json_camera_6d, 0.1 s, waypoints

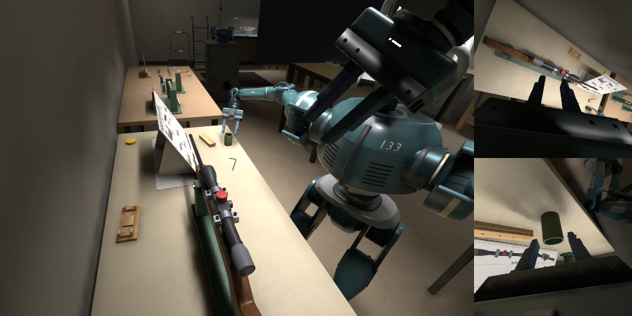R -40 -140 1226, -19 98 -11, 98 17 -13, 57. L 111 -44 299, -56 63 53, -42 -77 47, 30. Base. Camera 629, 7 -83 -55
{"right": {"position": [-0.040, -0.140, 1.226], "rotation": [0.103, 0.133, 0.986, 0.977, 0.172, -0.125], "gripper": 0.057}, "left": {"position": [0.111, -0.044, 0.299], "rotation": [-0.709, -0.045, -0.704, -0.423, -0.772, 0.475], "gripper": 0.030}, "base": [0.000, 0.000, 0.000]}

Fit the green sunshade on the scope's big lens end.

{"right": {"position": [-0.044, -0.118, 1.228], "rotation": [0.104, 0.132, 0.986, 0.977, 0.172, -0.126], "gripper": 0.057}, "left": {"position": [0.111, -0.044, 0.299], "rotation": [-0.709, -0.045, -0.704, -0.423, -0.772, 0.475], "gripper": 0.030}, "base": [0.000, 0.000, 0.000]}
